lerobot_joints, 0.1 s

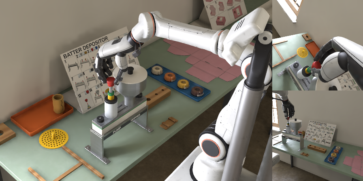R joints 2 -20 117 3 55 -46, 515 54 359, 3 -1 -100, 93 35 3, 25, tips 22 45 176, 30 90 178, 5 92 178, -18 86 173, -39 88 155. Torso joints 494. Base. Camera -334 1040 1276, 48 -65 -60, -79 -61 3
{"j1.pos": 1.9, "j2.pos": -19.8, "j3.pos": 117.2, "j4.pos": 3.2, "j5.pos": 55.2, "j6.pos": -45.7, "grip.pos": 19, "thumb_x.pos": 22.1, "thumb_y.pos": 44.6, "thumb_z.pos": 175.9, "index_x.pos": 30.2, "index_y.pos": 90.1, "index_z.pos": 177.6, "middle_x.pos": 5.1, "middle_y.pos": 92.4, "middle_z.pos": 178.4, "ring_x.pos": -17.6, "ring_y.pos": 85.8, "ring_z.pos": 172.7, "little_x.pos": -38.7, "little_y.pos": 88.0, "little_z.pos": 154.8, "t1.pos": 494.4, "forward.pos": 0.0, "left.pos": 0.0, "turn_left.pos": 0.0}

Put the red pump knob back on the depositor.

{"j1.pos": 1.9, "j2.pos": -19.9, "j3.pos": 120.2, "j4.pos": 5.2, "j5.pos": 51.6, "j6.pos": -46.0, "grip.pos": 8, "thumb_x.pos": 23.2, "thumb_y.pos": 71.7, "thumb_z.pos": 166.9, "index_x.pos": 29.2, "index_y.pos": 75.1, "index_z.pos": 172.7, "middle_x.pos": 6.1, "middle_y.pos": 79.5, "middle_z.pos": 173.0, "ring_x.pos": -17.7, "ring_y.pos": 85.8, "ring_z.pos": 172.7, "little_x.pos": -38.7, "little_y.pos": 88.0, "little_z.pos": 154.8, "t1.pos": 494.5, "forward.pos": 0.0, "left.pos": 0.1, "turn_left.pos": 0.0}
